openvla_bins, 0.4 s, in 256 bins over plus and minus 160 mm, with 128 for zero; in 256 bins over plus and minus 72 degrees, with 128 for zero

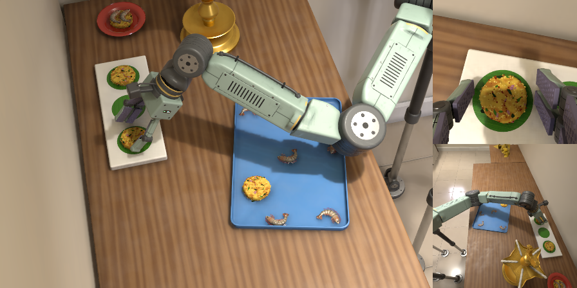R -182 -28 1561, -56 59 58, -35 -80 49, 68. Base. Camera 2106, -4 -59 -81

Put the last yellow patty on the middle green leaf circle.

170 133 103 128 121 115 146 128 128 128
